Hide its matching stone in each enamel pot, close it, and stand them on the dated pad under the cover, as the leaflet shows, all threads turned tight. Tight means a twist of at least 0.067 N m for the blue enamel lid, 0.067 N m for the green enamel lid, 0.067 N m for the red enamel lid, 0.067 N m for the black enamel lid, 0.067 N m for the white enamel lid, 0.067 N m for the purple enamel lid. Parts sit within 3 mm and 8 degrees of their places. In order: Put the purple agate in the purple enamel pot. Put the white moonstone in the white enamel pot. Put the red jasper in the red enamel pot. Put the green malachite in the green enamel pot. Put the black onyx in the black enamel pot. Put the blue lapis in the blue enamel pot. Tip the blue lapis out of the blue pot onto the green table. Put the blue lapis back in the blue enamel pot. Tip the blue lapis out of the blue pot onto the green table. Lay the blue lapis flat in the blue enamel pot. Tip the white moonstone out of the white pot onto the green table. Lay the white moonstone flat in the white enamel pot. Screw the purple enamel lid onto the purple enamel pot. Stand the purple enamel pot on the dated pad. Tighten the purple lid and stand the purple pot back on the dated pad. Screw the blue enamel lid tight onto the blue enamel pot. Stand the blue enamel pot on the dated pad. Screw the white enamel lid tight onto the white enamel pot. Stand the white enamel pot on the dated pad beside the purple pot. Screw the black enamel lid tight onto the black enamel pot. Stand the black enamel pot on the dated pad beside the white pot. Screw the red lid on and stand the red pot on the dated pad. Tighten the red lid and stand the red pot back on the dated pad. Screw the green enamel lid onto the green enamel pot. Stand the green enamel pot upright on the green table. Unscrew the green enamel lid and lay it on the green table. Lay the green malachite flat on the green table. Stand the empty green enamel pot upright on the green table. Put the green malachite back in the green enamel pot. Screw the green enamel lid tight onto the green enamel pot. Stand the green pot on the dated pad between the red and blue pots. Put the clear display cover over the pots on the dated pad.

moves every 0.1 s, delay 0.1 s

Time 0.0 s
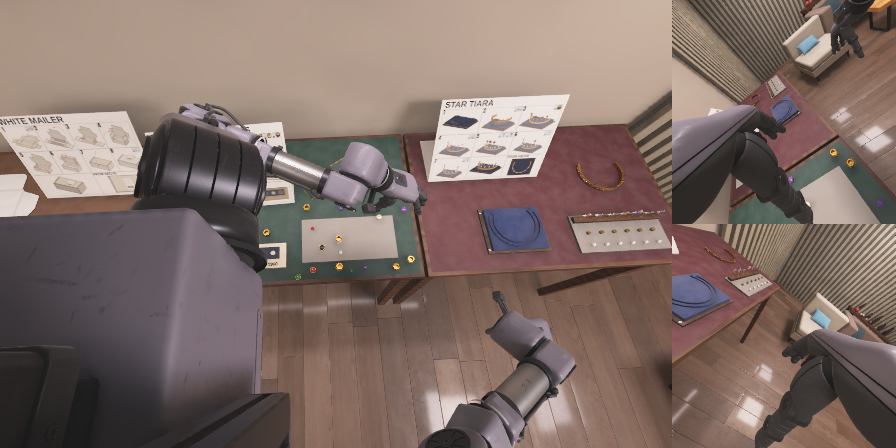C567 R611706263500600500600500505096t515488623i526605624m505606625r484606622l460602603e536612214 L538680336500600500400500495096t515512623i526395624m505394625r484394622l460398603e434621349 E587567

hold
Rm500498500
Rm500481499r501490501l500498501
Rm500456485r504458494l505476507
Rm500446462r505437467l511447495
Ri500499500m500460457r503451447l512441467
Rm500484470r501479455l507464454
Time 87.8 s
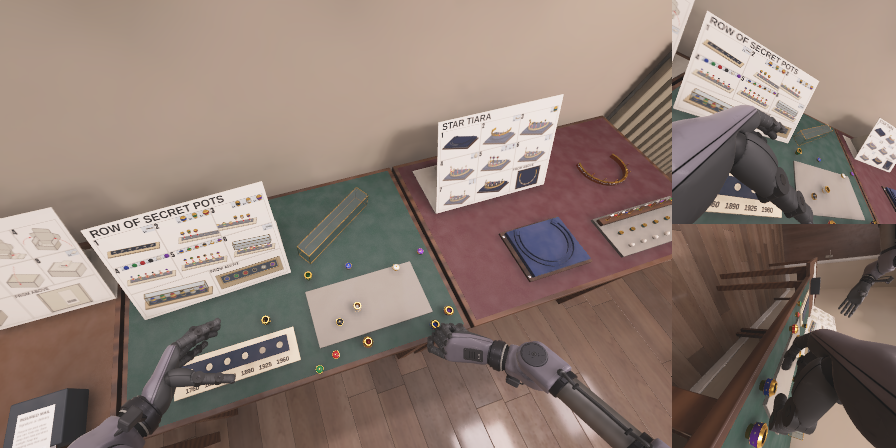C560 R567707291477563574404499471019t515522608i523571610m505543574r489540566l473538560e626622206 L443658270583543535548477415096t515512623i526395624m505394625r484394622l460398603e432641151 E483560

hold
hold
hold
R500500500
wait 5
R499500500
hold
hold
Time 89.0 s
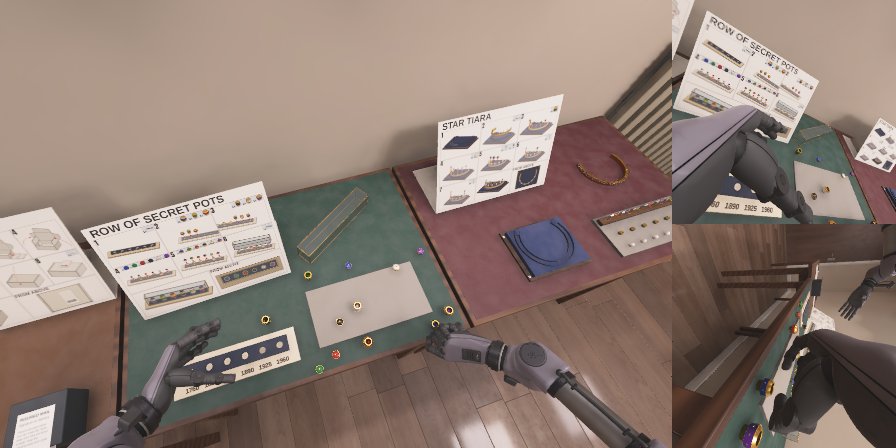C560 R567707291476562575405500470019t515522608i523571610m505543574r489540566l473538560e625623206 L443658270583543535548477415096t515512623i526395624m505394625r484394622l460398603e432641151 E483560

hold
R499504503
R498508506
R497510508
R497511508
R498510508
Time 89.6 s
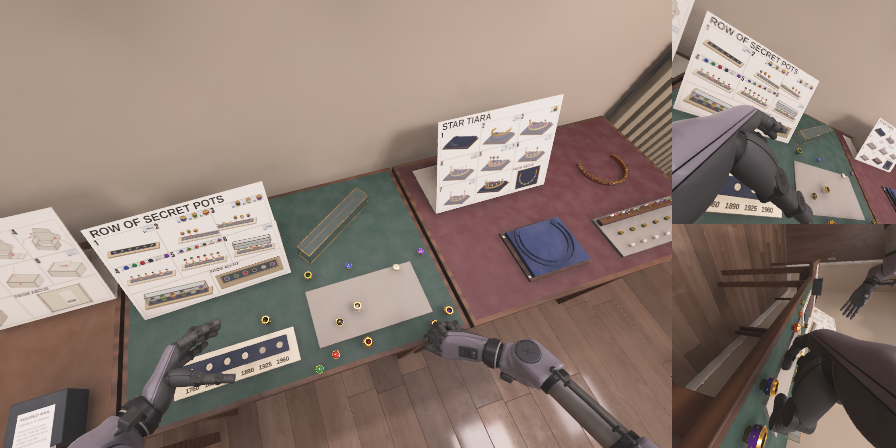C560 R566710293476562575405500470019t515522608i523571610m505543574r489540566l473538560e622627207 L443658270583543535548477415096t515512623i526395624m505394625r484394622l460398603e432641151 E483560

R498509507500499500500
R499506505
R499504503
hold
hold
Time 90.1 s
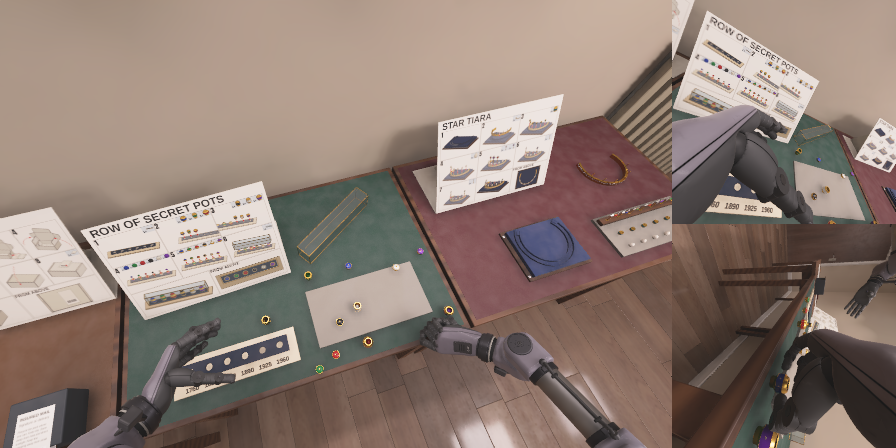C560 R565714296476561575405500469019t515522608i523571610m505543574r489540566l473538560e617631208 L443658270583543535548477415096t515512623i526395624m505394625r484394622l460398603e432641151 E483560

hold
Rt501502500i500498500
Rt500505500i499495500
Rt500508500i499492500
Rt500509500i500495500
Ri499495500
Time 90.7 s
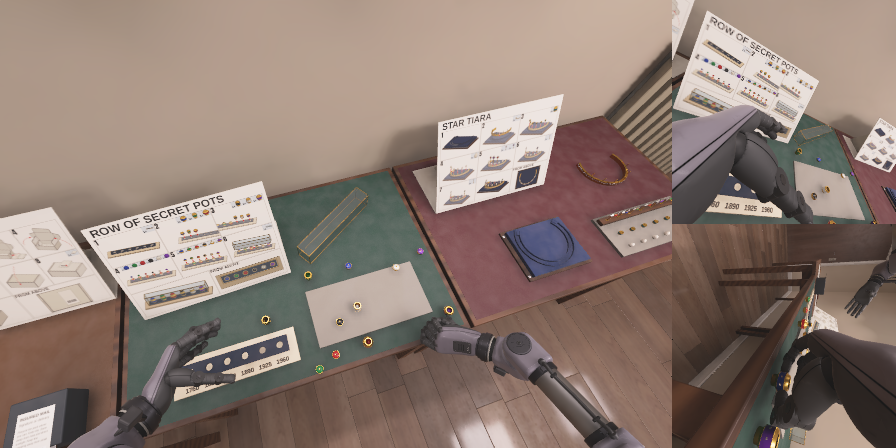C560 R565714296476561575405500469011t515528608i522565610m505543574r489540566l473538560e617631208 L443658270583543535548477415096t515512623i526395624m505394625r484394622l460398603e432641151 E483560

Rt501496499i500498499
Rt501499498i499494497m500500498r500500498l500500498
Rt501504497i499491495m500500497r500500497
Rt501508497m500500497r500500497l500500497
Rt501510497i499491497m500500497r500500497
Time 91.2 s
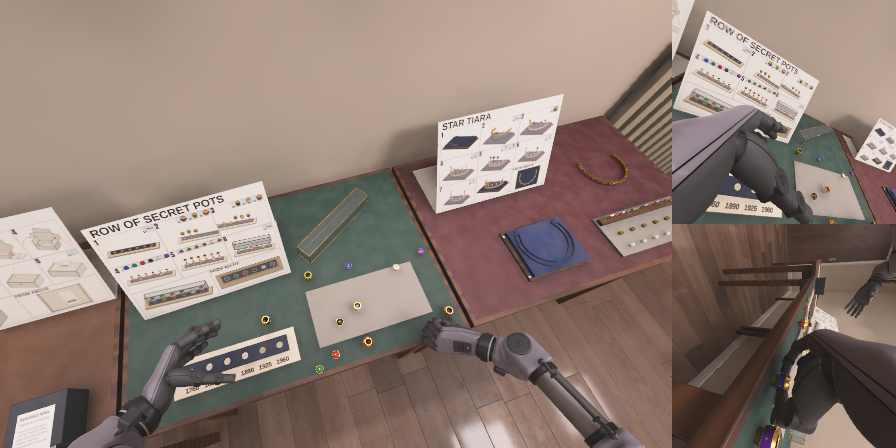C560 R565714296476562575405500469010t515527608i522561609m505543571r489540564l473538558e617631208 L443658270583543535548477415096t515512623i526395624m505394625r484394622l460398603e432641151 E483560

Rm500500497r500500497l500500498
Ri499490496m500500497r500500497l500500498
Rt502510497m500500497r500500497l500500498
Rm500500497r500501497l500500498
R500497500
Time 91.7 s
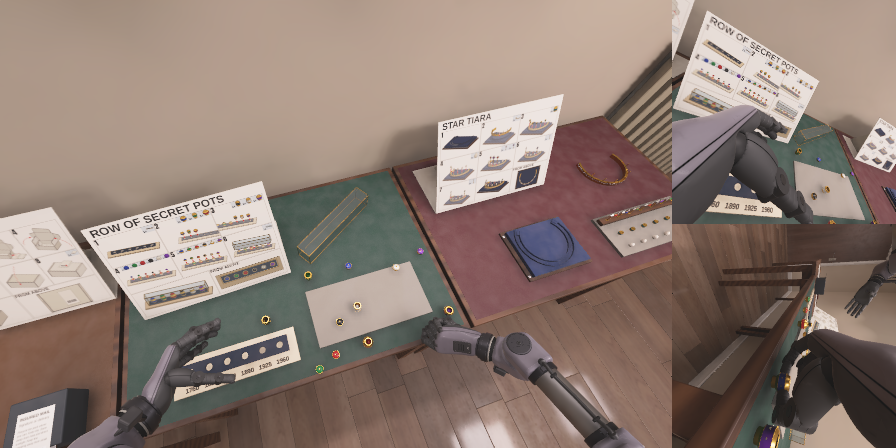C560 R565714296476561575405500469009t514528608i522561610m505543567r489540559l473538554e617631208 L443658270583543535548477415096t515512623i526395624m505394625r484394622l460398603e432641151 E483560

R500493500m500500497r500501498l500501498
R500488500
R501484500
R500480500m500502499r500501499l500501499
R501480502499501500500
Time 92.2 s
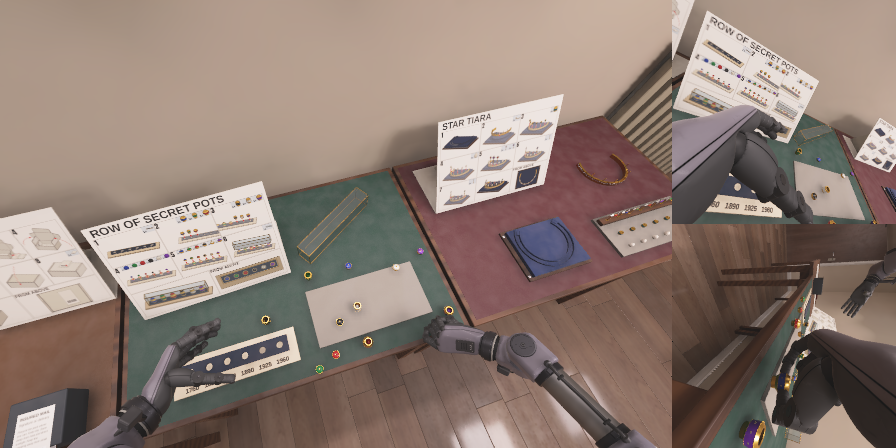C560 R565708296476562575405500469009t514528608i522561610m505543563r488542556l473539552e621628208 L443658270583543535548477415096t515512623i526395624m505394625r484394622l460398603e432641151 E483560

R502486511495506501500
R505494520490512503500
R505498527486517505500
R506498528484519506500
R504497530483521507500
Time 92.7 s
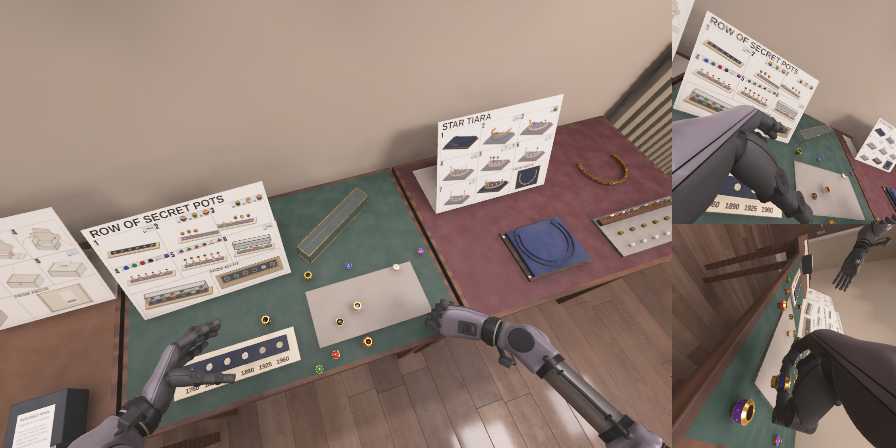C560 R567704304485572568401492487010t514528608i522561610m505545563r488543556l472539551e622627211 L443658270583543535548477415096t515512623i526395624m505394625r484394622l460398603e432641151 E483560

R502498531483523507500
R499498531482524508500
R496499531482525509500
R492500533482527511500
R488501533482528512500
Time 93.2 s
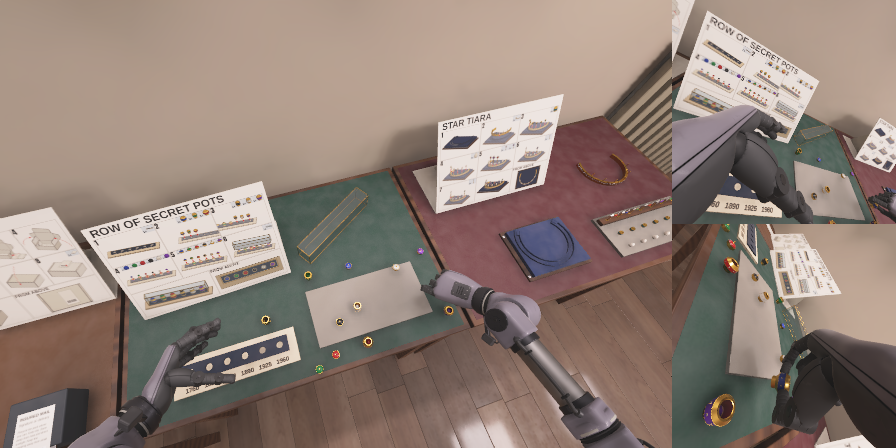C560 R568704319497589545407481532010t514528608i522561610m505545563r488543556l472539551e612636217 L443658270583543535548477415096t515512623i526395624m505394625r484394622l460398603e432641151 E483560

R483502533481528512500
R481504534482528512500
R477505534483528513500
R474505533485528513500
R470505534486528514500
